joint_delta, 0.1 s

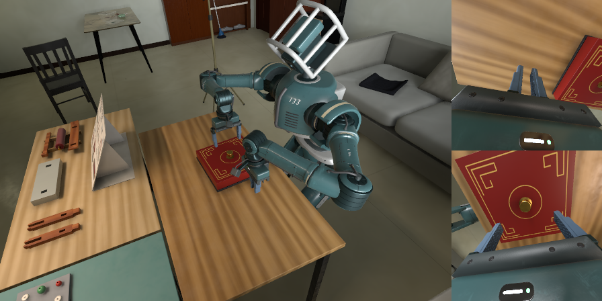R joints 90 34 -79 121 -85 99 -6, 354 -89 141, 0 1 -100, 100 5 0, 106. L joints 95 58 -85 122 -82 96 67, 374 220 141, -1 -1 -100, 5 -100 1, 16. Torso joints 279. Base. Camera 674 811 858, -25 -73 -63, -92 38 -8

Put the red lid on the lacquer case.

R517577532515539529445504 B500500500
